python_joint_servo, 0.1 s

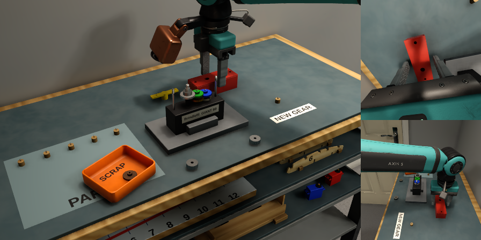R joints -23 16 85 0 79 -70, 761 292 50, 0 0 -100, -100 -4 0, 62. Camera 6 755 520, 74 -36 -56, -45 -89 -2
arm.servo_j([-0.394, 0.280, 1.483, 0.001, 1.376, -1.219])
arm.gripper.move(0.062)

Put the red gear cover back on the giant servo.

arm.servo_j([-0.395, 0.281, 1.493, 0.001, 1.365, -1.218])
